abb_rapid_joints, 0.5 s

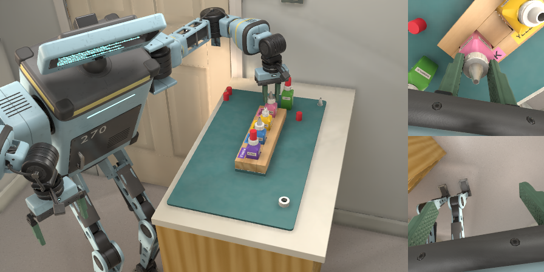R joints 8 126 25 128 117 -69 48, 385 -314 195, 0 0 -100, 0 -100 0, 110. L joints 116 106 -84 115 92 -92 -22, 312 559 123, 0 0 -100, -51 -86 0, 32. Torso joints 383. Base. Camera 1263 -570 1074, -61 51 -60, 68 73 -6
T_ROB_R: MoveAbsJ [8.0,126.3,24.7,128.4,117.1,-69.4,47.9], vmax, fine, tool0;
T_ROB_R: g_MoveTo 110.0;
T_ROB_L: MoveAbsJ [115.5,106.4,-84.3,115.5,92.1,-91.7,-21.5], vmax, fine, tool0;
T_ROB_L: g_MoveTo 32.0;
Set_torso [382.6];
Set_base [0.0,0.0,0.0];

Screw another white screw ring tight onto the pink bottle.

T_ROB_R: MoveAbsJ [8.0,126.4,24.8,128.4,117.2,-69.4,48.0], vmax, fine, tool0;
T_ROB_L: MoveAbsJ [115.4,106.3,-84.5,115.3,91.9,-92.1,-84.9], vmax, fine, tool0;
T_ROB_L: g_MoveTo 28.8;
Set_base [0.0,0.1,0.0];
